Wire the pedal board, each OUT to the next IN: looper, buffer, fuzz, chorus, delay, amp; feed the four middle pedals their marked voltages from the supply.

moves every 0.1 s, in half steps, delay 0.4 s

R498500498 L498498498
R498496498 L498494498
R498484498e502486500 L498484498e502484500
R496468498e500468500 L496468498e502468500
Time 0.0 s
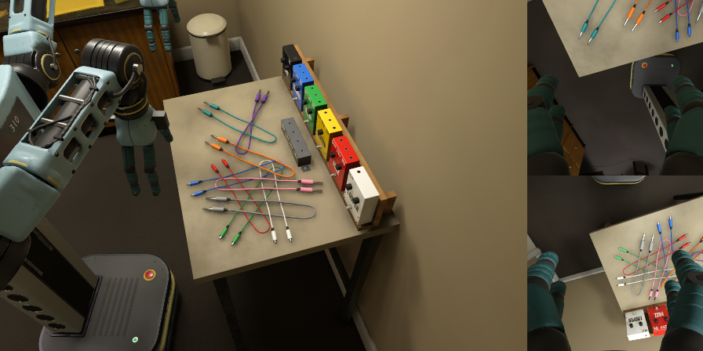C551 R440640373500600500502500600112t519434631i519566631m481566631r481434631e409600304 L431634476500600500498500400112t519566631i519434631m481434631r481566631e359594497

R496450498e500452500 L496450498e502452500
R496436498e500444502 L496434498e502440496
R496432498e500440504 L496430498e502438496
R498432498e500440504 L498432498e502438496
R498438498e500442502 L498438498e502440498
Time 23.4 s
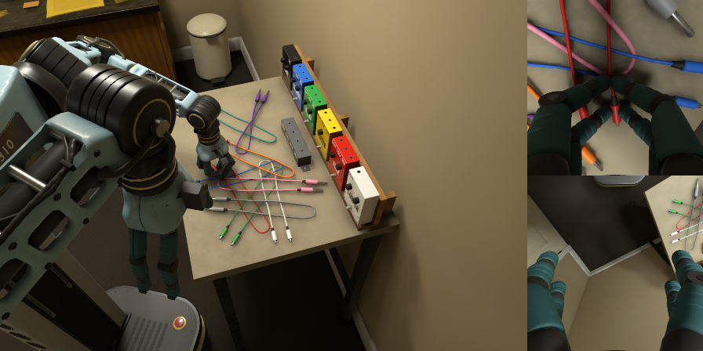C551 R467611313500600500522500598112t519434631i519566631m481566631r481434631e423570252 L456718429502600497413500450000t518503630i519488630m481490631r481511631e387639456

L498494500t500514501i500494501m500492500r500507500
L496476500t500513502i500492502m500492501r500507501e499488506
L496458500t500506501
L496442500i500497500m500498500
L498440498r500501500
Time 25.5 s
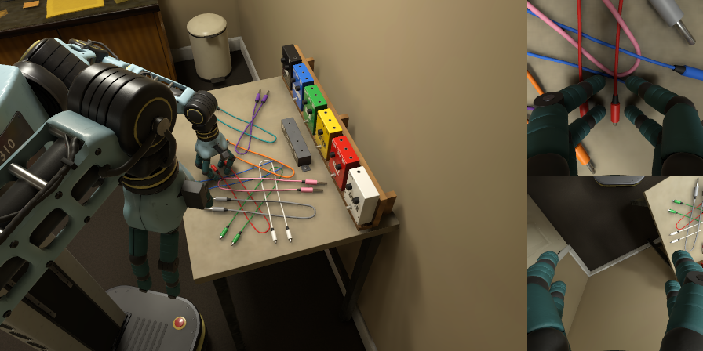C551 R467611314500600500522500598112t519434631i519566631m481566631r481434631e423570252 L457718430507599491419500441020t518518631i519482631m481482631r481518631e383640455

Lt500494500i500506500m500505500r500496500
Lt500494500i500506500m500506500r500494500
Lt500494500i500506500m500506500
Lt500494500i500506500m500506500r500494500
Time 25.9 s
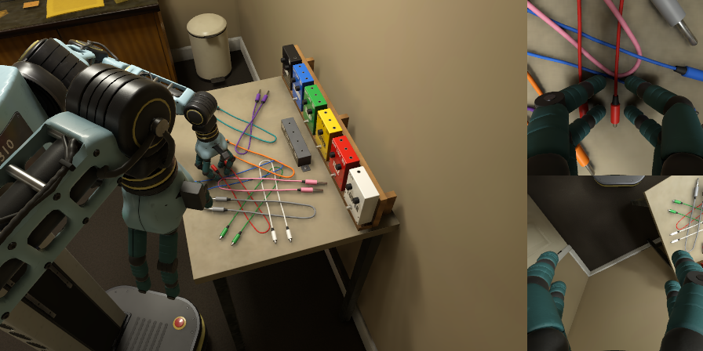C551 R467611313500600500522500598112t519434631i519566631m481566631r481434631e423570252 L457718430507599491419500441012t518514631i519486631m481483631r481518631e383640455

Lt500495500i500505500m500506500r500494500
Lt500494500i500506500m500506500r500493500
Lt500494499i500507499m500506499r500493499
Lt500495498i500506497m500505498r500494498
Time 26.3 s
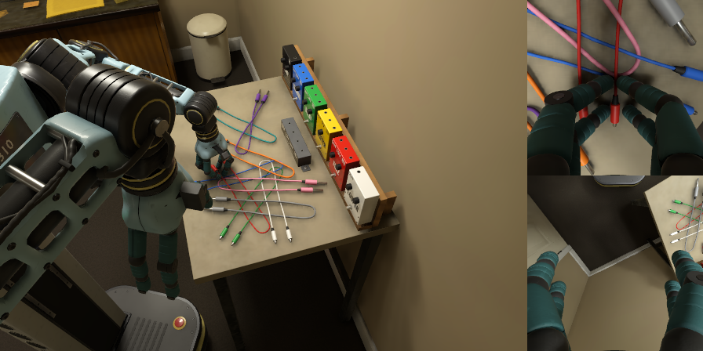C551 R467611313500600500522500598112t519434631i519566631m481566631r481434631e423570252 L457718430506599491419500441000t518507631i519492631m481489632r481516632e383640455

Lt500491496i500512494m500511495r500488495
Lt500488494i500517491m500515493r500483493
Li500518491m500515493r500482493
hold
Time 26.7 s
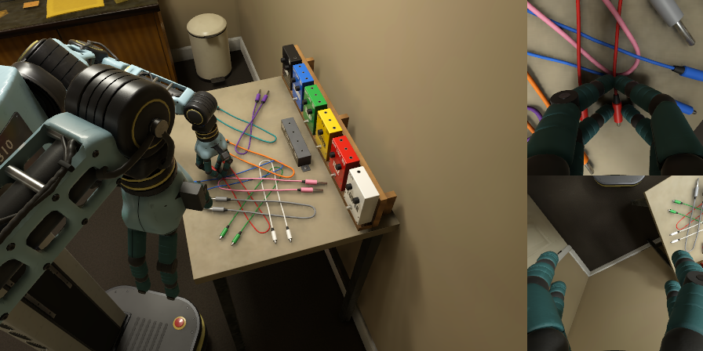C551 R467611313500600500522500598112t519434631i519566631m481566631r481434631e423570252 L456718430506599491419500441000t518505633i519493633m481492632r481515632e383640455

hold
L496498502
L493490507
L484482518500502498500
L470476533500504500500m500515493e458488493
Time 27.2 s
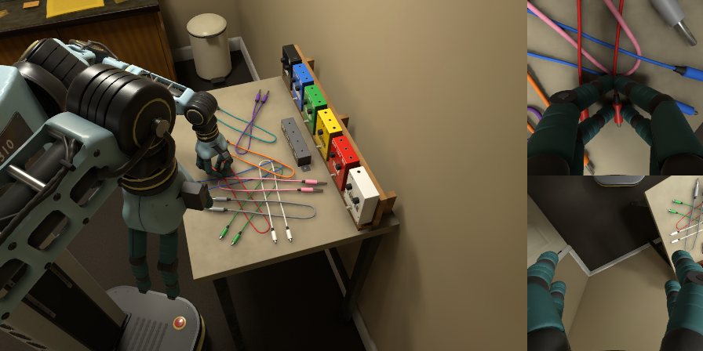C551 R467611313500600500522500598112t519434631i519566631m481566631r481434631e423570252 L457718430506599491419500441000t518504632i519493632m481493631r481513631e383640455

L450472555502508500500t500492497i500513495m500510496r500489496e432498474
L433472579504512500500t500491496i500514494m500512495r500488495e417512454
L422480600504514502500t500490495i500515493m500513494r500486494e412522440
L419488614504516502500i500517492m500515493r500485494e425530433
